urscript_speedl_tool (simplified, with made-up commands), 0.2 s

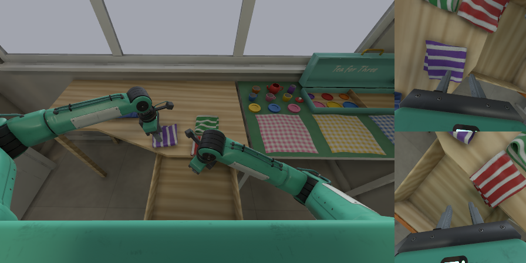R 6 593 285, -18 97 14, 61 0 80, 41. L -169 568 422, 15 99 2, 12 0 -99, 44. Base. Head 0 52. Camera 1395, 0 79 61, 100 0 0

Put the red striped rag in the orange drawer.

right: speedl(in_tool([0.056, 0.062, 0.003, -0.08, -0.13, 0.58]), a=5)
right: rq_move(161)
left: speedl(in_tool([-0.001, 0.005, 0.012, 0.00, -0.04, 0.00]), a=5)
left: rq_move(152)
set_base([0.000, 0.000, 0.00])
set_head([0.00, 0.00])
